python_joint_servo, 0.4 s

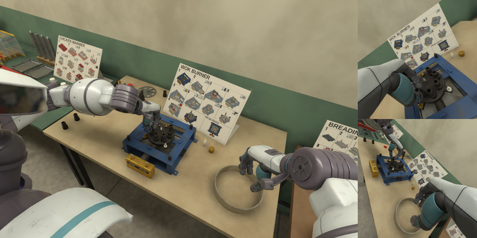R joints 90 104 -53 129 106 -54 -11, 505 -430 240, 0 0 -100, 81 58 0, 36, tips 21 30 153, 33 87 155, 9 86 154. L joints 96 35 -68 130 40 -105 78, 615 16 140, 0 0 -100, -100 0 0, 9, tips 22 -42 153, 34 -71 154, 9 -72 155. Torso joints 388. Base. Camera 102 -350 768, 67 30 -68, 46 -88 6
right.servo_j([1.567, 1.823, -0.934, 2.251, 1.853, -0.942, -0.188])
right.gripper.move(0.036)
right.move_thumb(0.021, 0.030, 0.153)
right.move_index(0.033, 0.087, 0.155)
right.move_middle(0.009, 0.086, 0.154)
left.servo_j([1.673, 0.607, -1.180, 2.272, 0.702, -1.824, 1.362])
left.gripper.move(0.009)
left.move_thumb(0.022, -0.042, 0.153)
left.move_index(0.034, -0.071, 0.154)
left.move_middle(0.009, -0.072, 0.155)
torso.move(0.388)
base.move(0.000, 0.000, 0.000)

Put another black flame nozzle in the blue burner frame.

right.gripper.move(0.037)
right.move_thumb(0.021, 0.029, 0.153)
left.servo_j([1.651, 0.611, -1.194, 2.270, 0.674, -1.807, 1.362])
left.gripper.move(0.000)
left.move_thumb(0.021, -0.055, 0.149)
left.move_index(0.033, -0.066, 0.152)
left.move_middle(0.009, -0.064, 0.152)
